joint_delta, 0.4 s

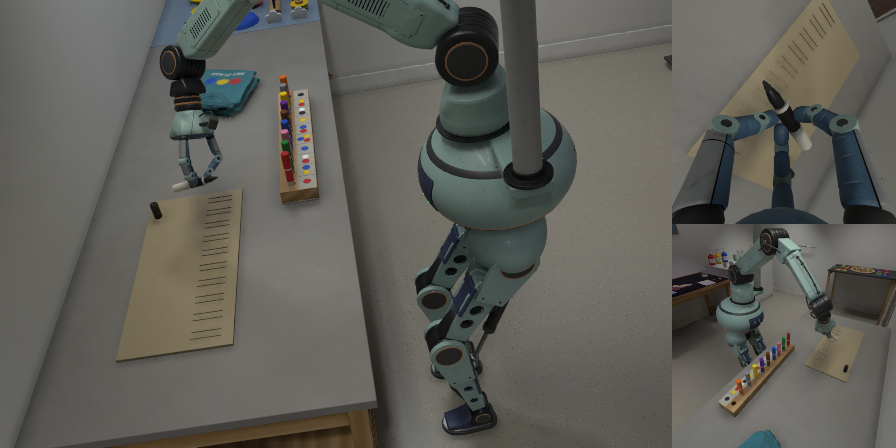R joints 14 47 80 41 61 -53, 576 -2 929, 3 56 -83, 96 20 18, 14, tips 0 -15 144, 19 10 146, -8 1 144. Torso joints 300. Base. Camera 226 1161 1720, 4 -77 -64, -99 5 -13

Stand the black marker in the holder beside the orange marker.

R665499535609611521486t500502499i488493494m509503497 B500500500
